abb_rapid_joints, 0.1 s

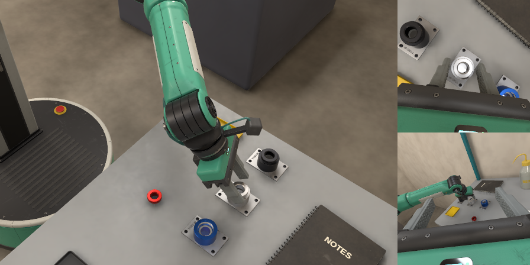R joints 18 40 17 123 -95 60 -5, 569 -325 318, 74 67 -7, 64 -73 -22, 110. L joints 81 -7 -88 33 -127 73 72, 849 -1 46, 45 22 -86, 43 -90 -1, 48. Torso joints 624. Camera 1087 -478 845, -37 51 -77, 78 62 4
T_ROB_R: MoveAbsJ [17.5,39.9,16.7,123.4,-95.2,60.4,-5.3], vmax, fine, tool0;
T_ROB_R: g_MoveTo 110.0;
T_ROB_L: MoveAbsJ [80.6,-7.2,-87.6,33.3,-127.0,73.2,72.0], vmax, fine, tool0;
T_ROB_L: g_MoveTo 47.9;
Set_torso [623.8];

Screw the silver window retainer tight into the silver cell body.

T_ROB_R: MoveAbsJ [17.6,39.9,16.6,123.5,-95.3,60.4,-5.2], vmax, fine, tool0;
T_ROB_L: MoveAbsJ [80.8,-10.5,-87.6,27.1,-127.1,74.3,74.5], vmax, fine, tool0;
